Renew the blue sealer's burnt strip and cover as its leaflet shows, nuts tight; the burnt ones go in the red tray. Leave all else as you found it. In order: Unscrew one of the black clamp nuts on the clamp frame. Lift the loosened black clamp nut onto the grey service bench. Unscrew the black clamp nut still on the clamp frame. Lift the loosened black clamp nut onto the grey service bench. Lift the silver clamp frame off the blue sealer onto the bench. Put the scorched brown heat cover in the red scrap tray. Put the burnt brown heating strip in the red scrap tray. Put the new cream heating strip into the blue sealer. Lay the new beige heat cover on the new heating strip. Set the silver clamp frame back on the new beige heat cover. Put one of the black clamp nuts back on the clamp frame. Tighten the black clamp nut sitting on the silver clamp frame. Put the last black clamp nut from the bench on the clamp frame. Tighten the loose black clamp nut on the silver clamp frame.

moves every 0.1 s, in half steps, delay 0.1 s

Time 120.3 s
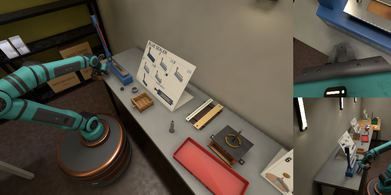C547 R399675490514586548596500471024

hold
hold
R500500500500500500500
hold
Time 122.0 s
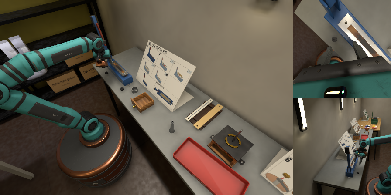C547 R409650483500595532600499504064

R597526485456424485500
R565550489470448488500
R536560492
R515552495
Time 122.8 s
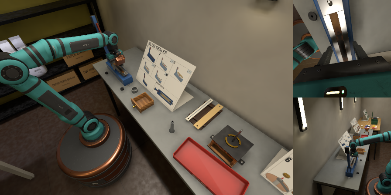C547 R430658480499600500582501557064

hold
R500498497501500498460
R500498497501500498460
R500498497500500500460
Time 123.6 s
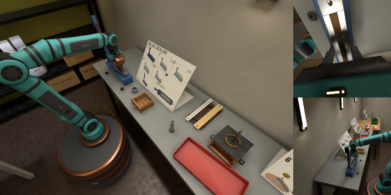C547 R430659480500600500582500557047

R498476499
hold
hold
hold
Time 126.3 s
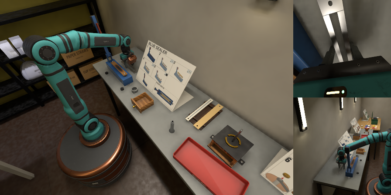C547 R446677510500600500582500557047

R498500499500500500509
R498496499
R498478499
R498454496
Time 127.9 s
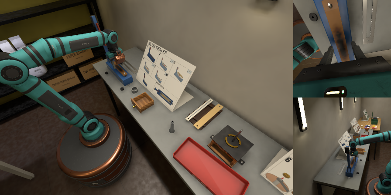C547 R430656481500600500582500557056

hold
hold
hold
hold
E500492
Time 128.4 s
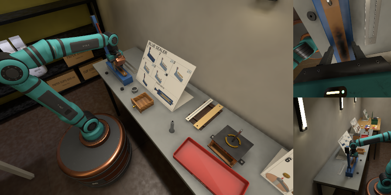C547 R430659480500600500582500557056

E500468
E500437
E500413
E500409
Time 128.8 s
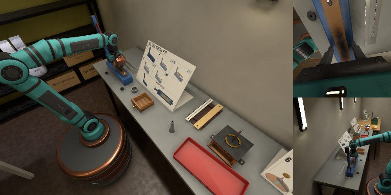C547 R430659480500600500582500557056

E500429
hold
hold
hold
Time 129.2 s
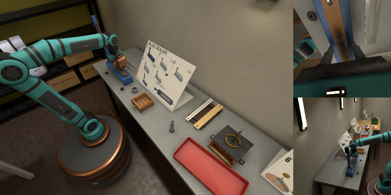C547 R430659480500600500582500557056

hold
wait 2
R498498499500500500460
R498498499500500500460
R498498499500500500460
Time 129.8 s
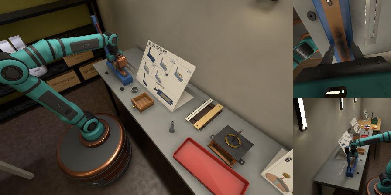C547 R430659480500600500582500557042

R498498499500500500466
hold
R498490499
R498474499
R498458499
R498444499
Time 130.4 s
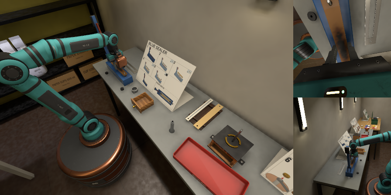C547 R430658480500600500582500557033

R500450497
hold
R500484497
hold
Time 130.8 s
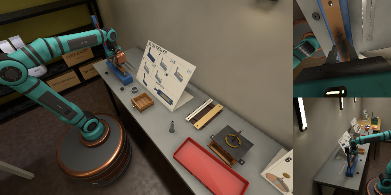C547 R430651480500600500582500557033

hold
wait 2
R500494497
R504478491
R514462476
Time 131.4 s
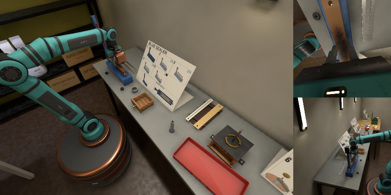C547 R430650480500600500582500557033

R538450446
R560452410500498500500
R583462378
R597474358500496500500
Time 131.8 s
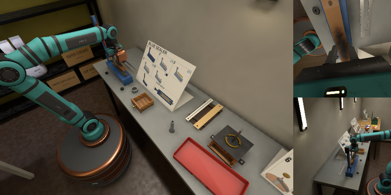C547 R434645474499600500582500557033

R604486346
R607494343
R609498339497498498500
R609498340497496498500
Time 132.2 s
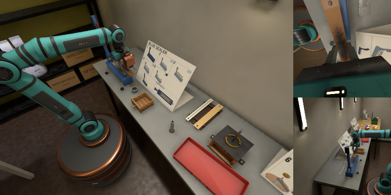C547 R449641453499600501581500559033

R608498339
R609498339497496498500
R608500339
R609498339497496498500
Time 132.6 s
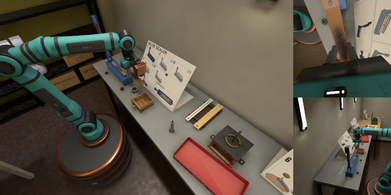C547 R466641429499600501580500560033

R609498337
R609498339
R608500338498498499500
R609500339498496499500
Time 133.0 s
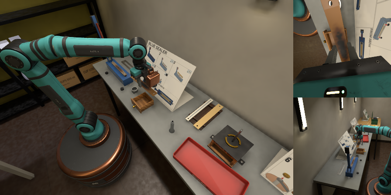C547 R483641405499600501579500562033

R609500339
R610500339
R608498340498498499500
R608498341498496499500
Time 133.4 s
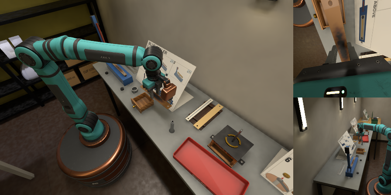C547 R500641381500600501578500563033

R607498340
R608500340
R608500340498498499500
R608500340498496499500
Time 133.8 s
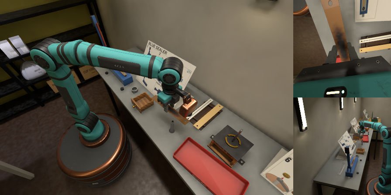C547 R517641357500600501577500564033

R610498341
R609500341
R607504342497496500500
R607510344
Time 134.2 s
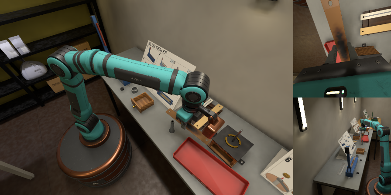C547 R534641333500600501576500565033

R600522351
R592536365499498499500
R571550397
R546554431
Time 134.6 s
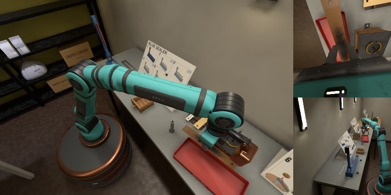C547 R550644310499600500575500567033

R522542463
hold
hold
hold
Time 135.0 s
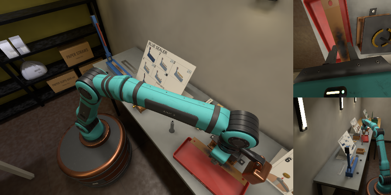C547 R556651301500600500574500567033

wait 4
R497496500
hold
hold
R492522500500498500500
R487552499
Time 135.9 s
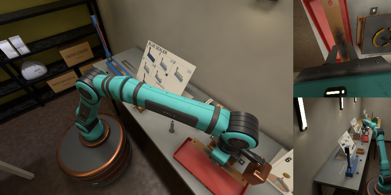C547 R556652301500600500574500567033

R483594498500496500500
R483618495
R486616498
R490596499
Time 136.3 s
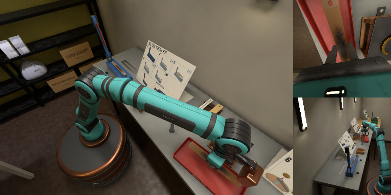C547 R554663300500600500573500568033

R494560500
hold
hold
hold
